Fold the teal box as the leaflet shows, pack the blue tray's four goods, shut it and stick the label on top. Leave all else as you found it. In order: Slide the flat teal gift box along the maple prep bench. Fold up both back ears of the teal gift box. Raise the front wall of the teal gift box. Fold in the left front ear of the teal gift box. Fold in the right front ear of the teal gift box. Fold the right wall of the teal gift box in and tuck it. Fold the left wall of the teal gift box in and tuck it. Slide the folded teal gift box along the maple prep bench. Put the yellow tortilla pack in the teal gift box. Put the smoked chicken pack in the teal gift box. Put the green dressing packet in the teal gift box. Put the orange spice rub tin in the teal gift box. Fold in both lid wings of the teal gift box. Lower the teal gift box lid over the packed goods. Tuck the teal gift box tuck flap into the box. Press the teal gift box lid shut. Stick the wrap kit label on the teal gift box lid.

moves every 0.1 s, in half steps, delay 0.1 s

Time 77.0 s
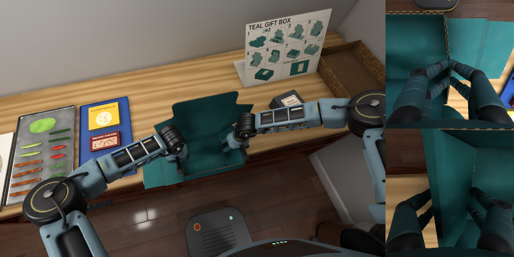C565 R537694319496600499403496477053t519473631i519542631m481541631r481471631e599594304 L477682306499600504402500478000t518502630i519493632m481496629r481505629e424601257

R506508504t500505500r500505500
R508506504t500505500r500505500
Rt500505500r500505500
R506502502t500505500r500505500
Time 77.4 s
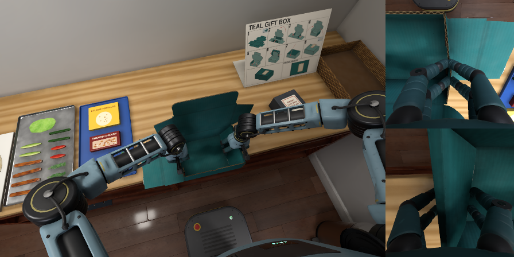C565 R538695319496600499403496478047t519479631i519542631m481542631r481476631e600595304 L477682306499600504402500478000t518502630i519493632m481496629r481505629e424601257

Rt500505500i500501500m500499500r500505500
R504502502498500504500t500505500r500505500
R504502504496500510500t499500500m500499500r500505500
R504502504495500516500t500499500m500499500r500505500
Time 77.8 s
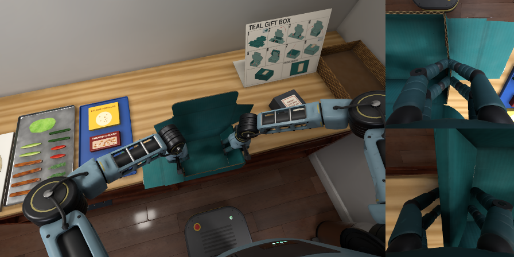C565 R539695319494600499403494477045t519483631i519544631m481543631r481482631e601595304 L477682306499600504402500478000t518502630i519492632m481496629r481505629e424601257

R506502504495500520500m500499500r500505500
R508500502495500522500t500501500r500501500
R508500504495500524500t500510497i500485499m500484499r500513495
R506498504495500522500t500518492i500470495m500469495r500524487
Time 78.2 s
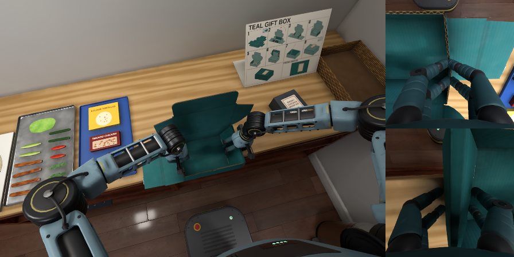C565 R540695320482598496404481478043t519484631i519543631m481542631r481485631e608596302 L477682306499600504402500478000t518502630i519492632m481496629r481505629e424601257

R506500504495500518500t500522489i500461491m500460491r500532481
R500500502497500512500i500471493m500470492
Rt500516494i500480493m500478492r500525486
Rr500524487
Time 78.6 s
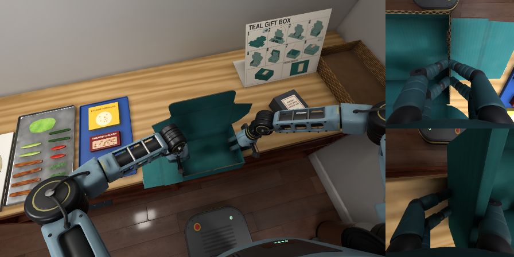C565 R541695320474596494406474479004t519497625i519517628m481517628r481497626e613598300 L478682306499600504402500478000t518502630i519493632m481496629r481505629e424601257

Rm500484494
Rr500524485
R492496498500500504500m500483493
hold
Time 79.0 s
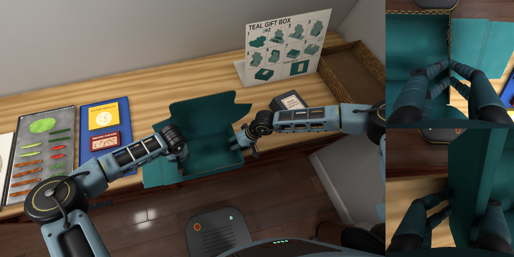C565 R541695320475597494406474479004t519499627i519519629m481518629r481498627e612598300 L478682306499600504402500478000t518502630i519492632m481496629r481505629e424601257

hold
hold
R492502500
R492506500
R492512500
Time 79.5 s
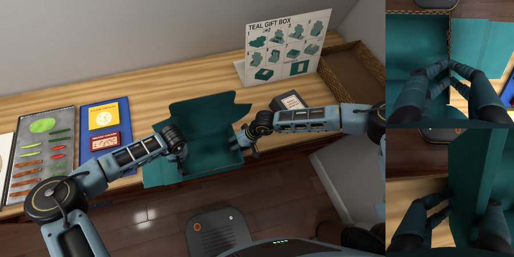C565 R541695320475597494406474479004t519499627i519519629m481518629r481499627e612598300 L478682306499600504402500478000t518502630i519492632m481496629r481505629e424601257

R490514498
R490516498
R490516498
R490520498
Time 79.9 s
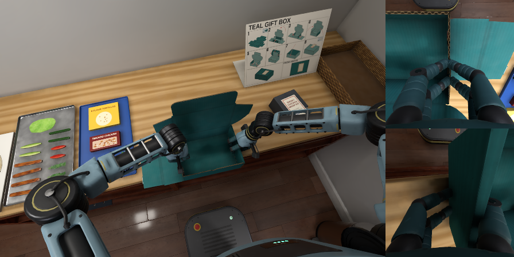C565 R541697320474596494406473479004t519499627i519519629m481519629r481499627e612599300 L478682306499600504402500478000t518502630i519492632m481496630r481505629e424601257

R490524498i500481492m500480491
hold
hold
hold
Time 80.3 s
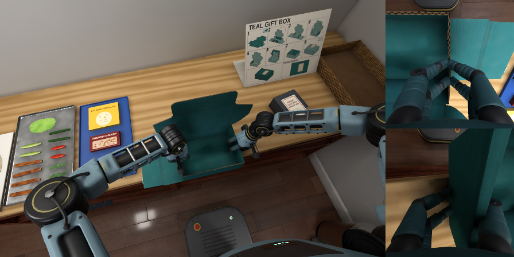C565 R541697320474596494406473479003t519499626i519519628m481519628r481499627e612599300 L478682306499600504402500478000t518502630i519492632m481496630r481505630e424601257

R488512499t500506497i500490497m500490496r500512493
R486500497t500500501i500500501m500500501r500500501
R484488497t500498500i500502500m500502500r500498500
R482476497t500496500i500504500m500504500r500496500
R482462497t500484501i500512501m500512501r500484501
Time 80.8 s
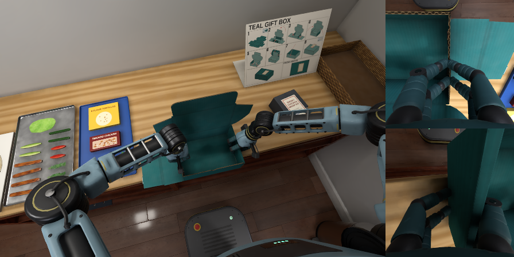C565 R541695320473596494406473479011t519494628i519521629m481521629r481493629e612599300 L478682306499600504402500478000t518501630i519492632m481496630r481505629e424601257

R488452497500500498500t500475502i500523501m500523501r500472501
R494442498502500492500t500470501i500525501m500525501r500470501e502458502
R502436500503500484500t500481501i500521500m500521500
R506434502505500476500t500494501i500509500m500509500r500493501
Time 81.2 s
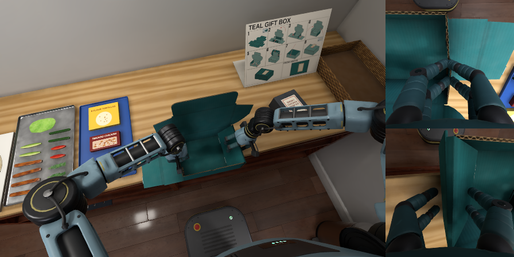C565 R539686320477597495405476478064t519465630i519545630m481545630r481465630e613593300 L477682306499600504402500478000t518501630i519492632m481496630r481505630e424601257

R510438504507500472500t500502501i500499500m500499500r500501501
R516450505505500474500i500495501m500495501r500504501
R524464507503500480500t500500501i500494501m500494501
R530482509t500502500i500494501m500494501r500503500
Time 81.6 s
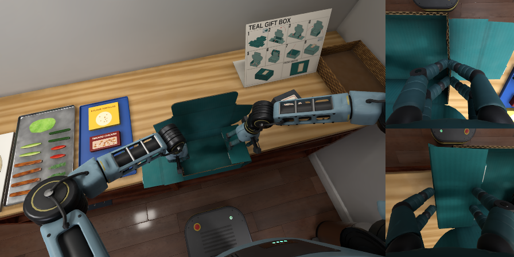C565 R542677320491600498403491478062t519466631i519544631m481544631r481466631e611586301 L477682306499600504402500478000t518502630i519492632m481496630r481505629e424601257

R532494508t500513498i500480499m500480499r500519497
R524502505t500523494i500466493m500466493r500532490
Rt500523493i500463490m500462490r500534487
Rt500490502i500504501m500504501r500487502
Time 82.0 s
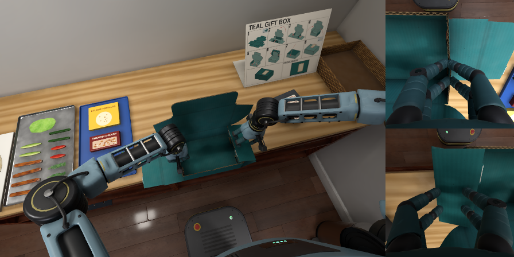C565 R547676321493600498403493478008t519488626i519512626m481512626r481495623e614585300 L478682306499600504402500478000t518501630i519492632m481496630r481505629e424601257

Rm500517504
hold
Rm500513502
Ri500505500m500507500
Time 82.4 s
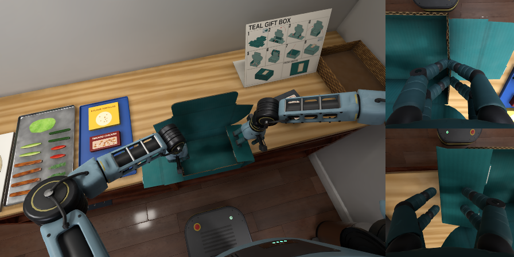C565 R547676321493600498403493478047t519468631i519531631m481531631r481469631e614585300 L477682306499600504402500478000t518501630i519492632m481496630r481505629e424601257

Rm500503500
Rm500502500
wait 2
R500482500t500491500i500509500m500511500r500491500
R500462500m500513500
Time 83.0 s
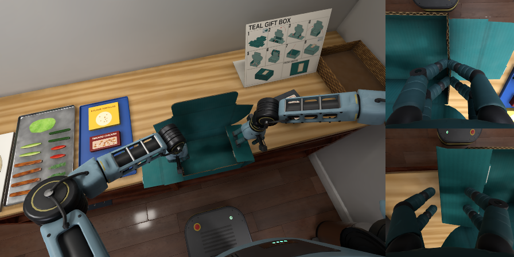C565 R547676321493600498403493478050t519467631i519533631m481534631r481467631e614585300 L477682306499600504402500478000t518501630i519492632m481496630r481505629e424601257

R500442502498500506500t500492500m500510500
R502436502497500514500m500503500
R504450502495500526500m500499500
R508468502492500534500m500498500
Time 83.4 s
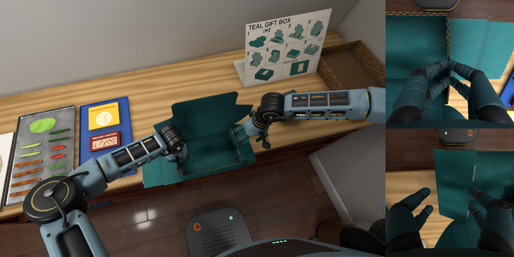C565 R547667321488599497403488478067t519458631i519542631m481544631r481459631e620582296 L477682306499600504402500478000t518501630i519492632m481496630r481505629e424601257

R508484502490500541500
R510490504490500543500
R508490504490500545500
R510492504490500545500
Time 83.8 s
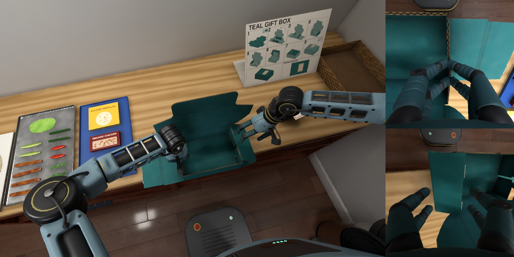C565 R548663321466594492409465479067t519458631i519542631m481543631r481459631e630587290 L478682306499600504402500478000t518501630i519492632m481496630r481505629e424601257

R508492504490500545500
R508496504490500545500
R508512504490502543500
R508532504492502538500
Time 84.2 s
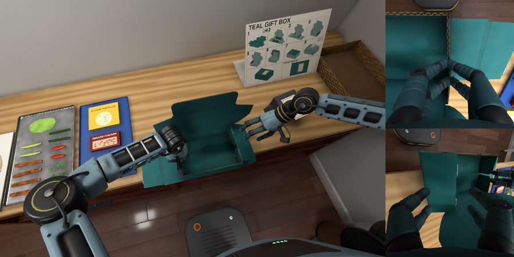C565 R549662322443581487421441482067t519458631i519542631m481542631r481459631e637593284 L478682306499600504402500478000t518501630i519492632m481496630r481505629e424601257

R506560502495502526500
R502582500
R494586498e479526519
R488576497e475524521
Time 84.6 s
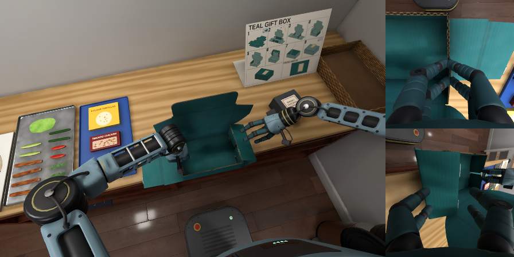C565 R550674322431571484431430485067t519458631i519542631m481542631r481459631e636599284 L478682306499600504402500478000t518501630i519491632m481496630r481505629e424601257

R484558497
R484544497
R488528499
hold
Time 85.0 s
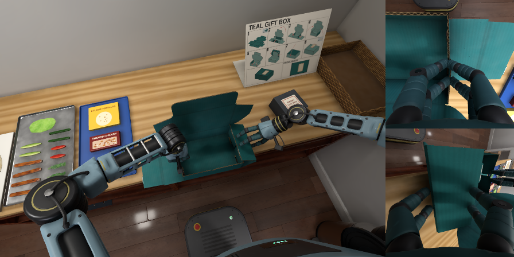C565 R548682322431571485431430485068t519458631i519542631m481542631r481458631e633602287 L478682306499600504402500478000t518501630i519491632m481496630r481505629e424601257

hold
hold
hold
R488494497
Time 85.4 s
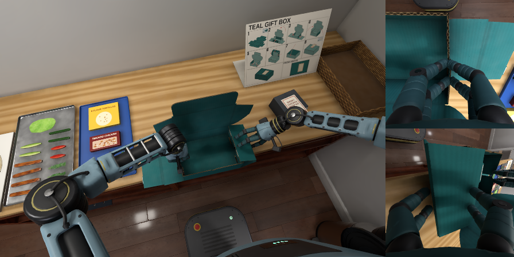C565 R547683322431571485430430485068t519458631i519542631m481542631r481458631e633602287 L478682306499600504402500478000t518501630i519491632m481496630r481505629e424601257

R478488495500500498500
R468486492503500486500
R462490492505500474500
R458494492508500464500
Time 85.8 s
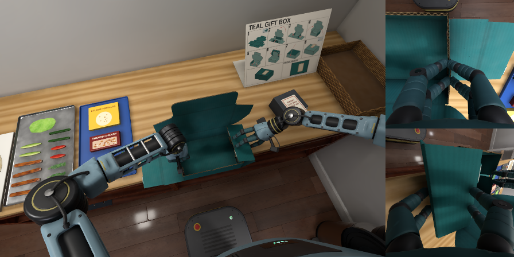C565 R544681321436576486426435484068t519458631i519542631m481542631r481458631e630600289 L478682306499600504402500478000t518501630i519491633m481496630r481505629e424601257

R458498492508500460500
R460502492510500457500
R462504492508500458500e428462543
R462506492508500458500
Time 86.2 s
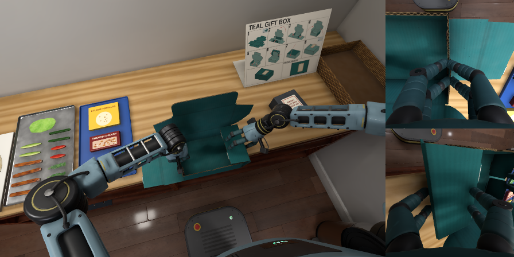C565 R538682319456589490413455481068t519458631i519542631m481542631r481458631e620591297 L478682306499600504402500478000t518501630i519491632m481496630r481505629e424601257

R464508494508500458500
R470510495510500457500
R476512497510500457500t499500499
R484516497510500461500
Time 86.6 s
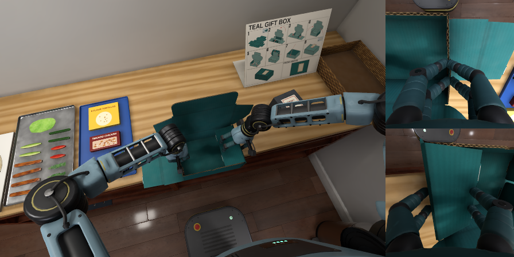C565 R533683318479598495405479479069t519457631i519542631m481542631r481457631e605586303 L478682306499600504402500478000t518500629i519491632m481496630r481505629e424601257

R488520499507500470500e435500513
R492516498505500482500t500502500e460510508
hold
R498504500500500498500r500502500
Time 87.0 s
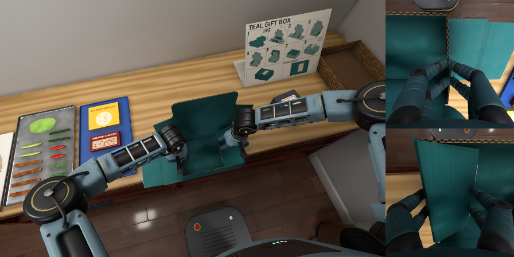C565 R532686318493600499403493478069t518457630i519542631m481542631r481456631e596586305 L477682306499600504402500478000t518500629i519491632m481496630r481505630e424601257

Rr500503500
hold
Rt500503501
R502506500t500501501i500495500m500495500r500501500
R510510502
